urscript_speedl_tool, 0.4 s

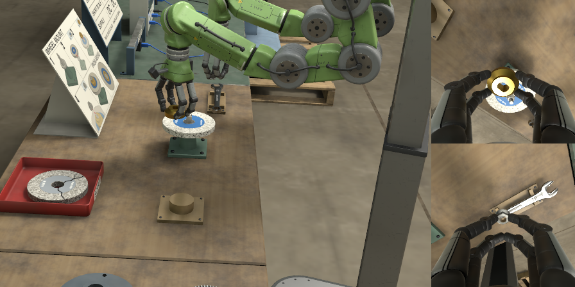R 45 773 2007, 0 100 0, 48 0 88, 14, tips 19 -15 146, 18 16 146, -18 7 142, -18 -4 143. L -68 741 1645, -1 100 0, -66 0 75, 40, tips 19 28 146, 18 -28 146, -18 -28 146, -18 28 146. Base. Camera 895, 3 45 89, 100 -6 0

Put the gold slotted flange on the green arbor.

speedl(in_tool([0.000, 0.001, 0.000, 0.00, 0.00, 0.00]), a=5) # right
rq_move(254) # right
set_thumb([0.000, 0.000, 0.000]) # right
set_index([0.000, 0.000, 0.000]) # right
set_middle([0.000, 0.000, 0.000]) # right
set_ring([0.000, 0.000, 0.000]) # right
speedl(in_tool([-0.147, 0.051, 0.007, 0.00, 0.00, 0.00]), a=5) # left
rq_move(203) # left
set_thumb([0.000, 0.000, 0.000]) # left
set_index([0.000, 0.000, 0.000]) # left
set_middle([0.000, 0.000, 0.000]) # left
set_ring([0.000, 0.000, 0.000]) # left
set_base([0.000, 0.000, 0.000])
